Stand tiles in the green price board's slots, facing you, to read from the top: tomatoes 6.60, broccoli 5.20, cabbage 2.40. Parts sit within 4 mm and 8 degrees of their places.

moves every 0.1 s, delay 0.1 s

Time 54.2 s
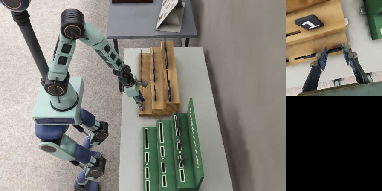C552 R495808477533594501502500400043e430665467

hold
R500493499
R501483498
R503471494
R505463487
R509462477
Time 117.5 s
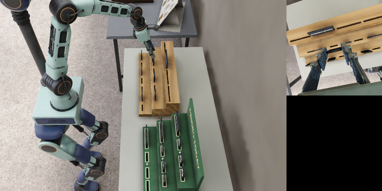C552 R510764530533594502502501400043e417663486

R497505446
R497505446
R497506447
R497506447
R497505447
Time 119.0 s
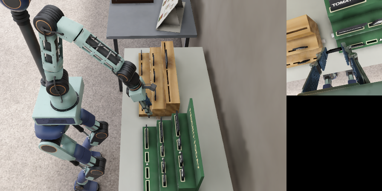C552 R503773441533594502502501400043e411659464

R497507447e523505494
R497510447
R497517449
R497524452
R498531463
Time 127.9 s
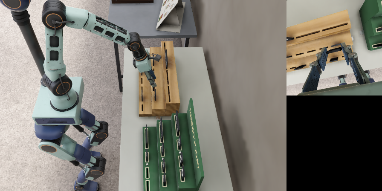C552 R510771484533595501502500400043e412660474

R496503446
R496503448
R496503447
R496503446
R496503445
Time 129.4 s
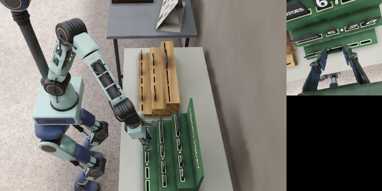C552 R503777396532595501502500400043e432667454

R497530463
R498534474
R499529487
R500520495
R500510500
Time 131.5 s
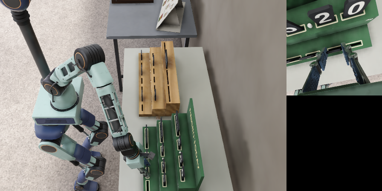C552 R501805379532595500502500400043e448681437

R500500500500500499507
hold
hold
R500499500
R500492500
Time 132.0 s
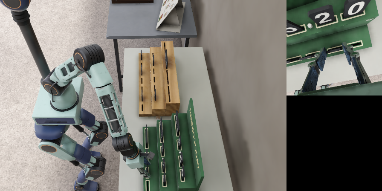C552 R501805379533594500502500400050e447681437

R500482501
R500469504
R500459509
R499458521
R498463534
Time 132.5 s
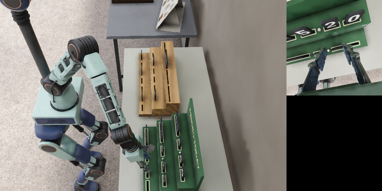C552 R501790382533594500502499400050e442675442

R498475545
R498487551
R498496553e477487525
R498501553
R498503554
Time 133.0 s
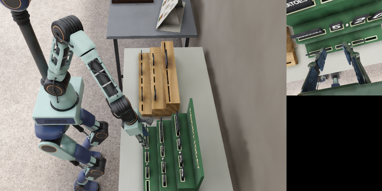C552 R500781408534594500502499400050e427664457

R497503555
R498503554
R498503553
R498503554
R497503554
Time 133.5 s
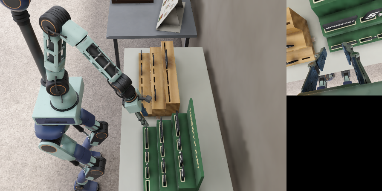C552 R499783437533594500502499400050e415660465

R497504554
R498503553
R498503554501500499500
R497503554501500499503
R497503555
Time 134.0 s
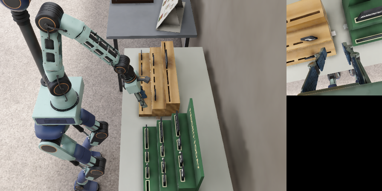C552 R498785467534594500502499400050e409659469

R497503555
R497503554
R497503555e504504523
R497504554
R498503554
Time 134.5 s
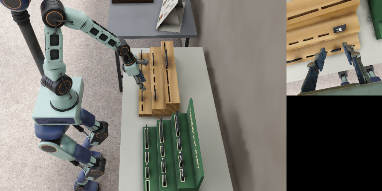C552 R496787497534594500502499400053e411660478

R498503554
R497504555
R497504554
R497503554
R498503554
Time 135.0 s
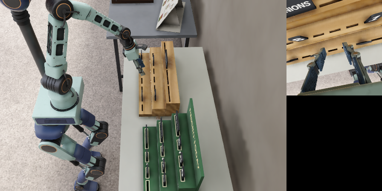C552 R495788527534594500502499400053e413664493

R498504553
R497504554
R497503555
R498504554501500499500
R498506552
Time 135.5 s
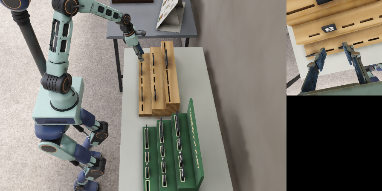C552 R494790557534594500501499400053e414672510

R498508549
R498510544
R499512530
R500512516
R500507506
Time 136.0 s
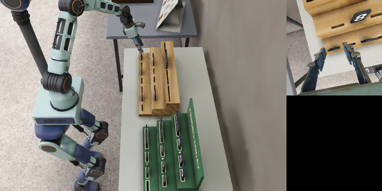C552 R493796578535594500501499400053e415684525

hold
hold
hold
R502507499
R503514499499500500500e500509508
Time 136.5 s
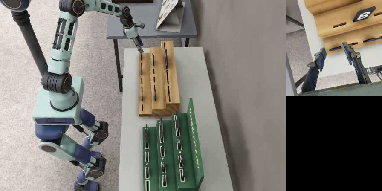C552 R493797580535594501502500400053e416685526

R502519499
R500520501
R500518500
R500515500500500500484
R500509500
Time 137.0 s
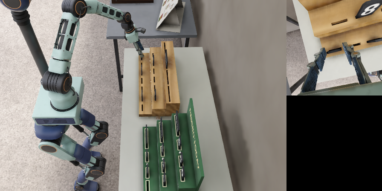C552 R494807579535594500502499400053e417690530

R500503500
hold
R500501500
hold
R500501500500500500493
R500501500500500500504
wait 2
R500492500
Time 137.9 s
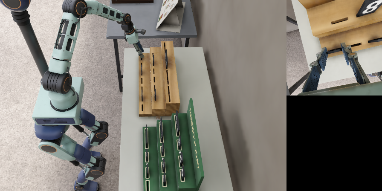C552 R494808579535594500502499400043e417691531

R500482499
R500466496
R501457491
R501454480
R501460468
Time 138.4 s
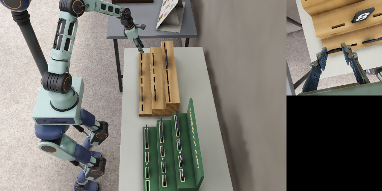C552 R494795577535594500502499400043e415684525

R502470456
R502481450
R503489447
R503494446
R502496445
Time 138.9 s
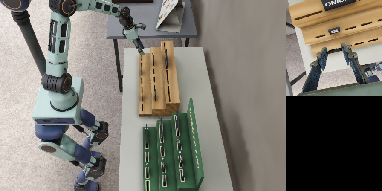C552 R495781554535594500502500400043e411670506

R502497444
R502497445
R503498445
R503497445
R502497446
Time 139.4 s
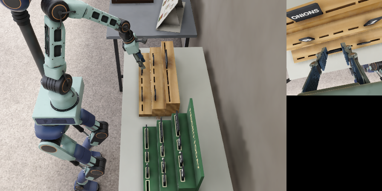C552 R496779523535594500502500400043e409662487

R502497445
R502498445
R503498445
R503497445
R502497444
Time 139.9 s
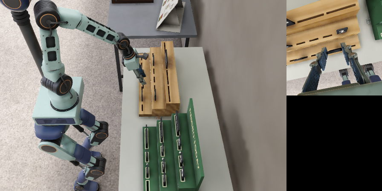C552 R497778493535594500502500400043e405659472

R502497444
R503498445
R503498445
R503497444
R503497444
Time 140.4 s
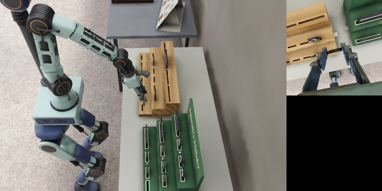C552 R498776463535594500502500400043e402658465

R503498445
R503498445
R503498444e525503508
R503498445
R503498446
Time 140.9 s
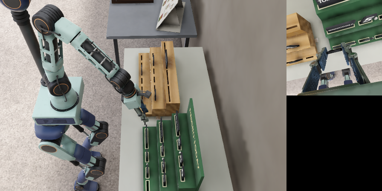C552 R499775432535594501501500400043e411659466

R502498444
R502497445
R502497445
R502498446e533515483
R502498444
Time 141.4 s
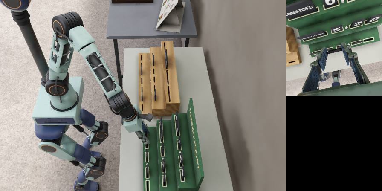C552 R500773402535594500502500400043e428664462

R503502445
R502507445
R502518450
R502528456
R502537468e521525473
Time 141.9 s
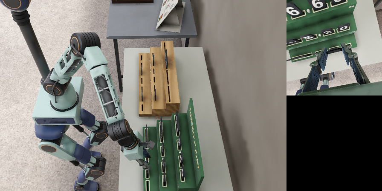C552 R501776372534594501502500400043e445676446

R501540481e518522480
R500533492
R499522497
R500510500
hold
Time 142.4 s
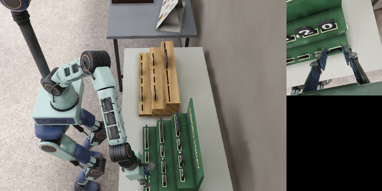C552 R501794362535594500502499400043e453686435

hold
hold
R499505502
R499511503
R499513501
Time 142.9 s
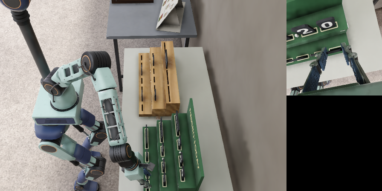C552 R501796363535594500502499400043e453686435

R500513501
R500512500500500499500
R500512500
R500511500
R500510500
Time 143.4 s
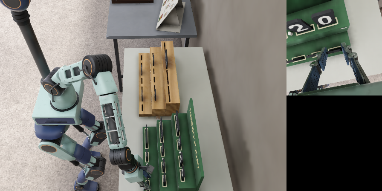C552 R501803363536593500502499400043e454689433

R500505500
hold
hold
hold
R500500500500500500510
R500500500500500500507
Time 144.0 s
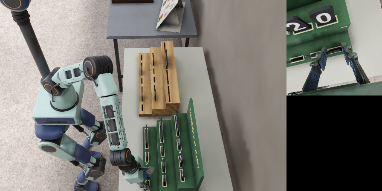C552 R501805363536593500502499400043e455690432

hold
hold
R500499500
R500492500
R500482500500500500503
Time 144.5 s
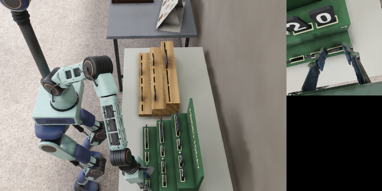C552 R501805363536593500502499400050e455690432

R498468503e493487512
R495459507500500500515e488481518
R488457516e481474522
R481459524500500501522
R476465531
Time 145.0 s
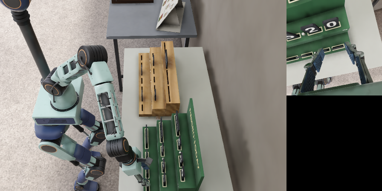C552 R499788366536593499502499400065e449680440

R474470535501500500524
R474473534
R476476530501499501513
R482483523
R489489515
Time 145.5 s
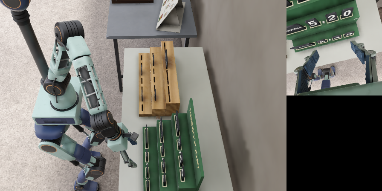C552 R485771384536593499502499400100e427664455

R495495507
hold
hold
hold
hold
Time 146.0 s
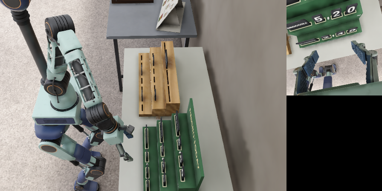C552 R482768388535594500502499400100e421662457

hold
hold
hold
hold
hold
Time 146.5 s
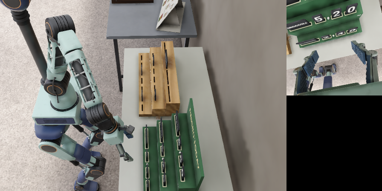C552 R482768388535594500502499400100e421662457

hold
hold
hold
hold
hold
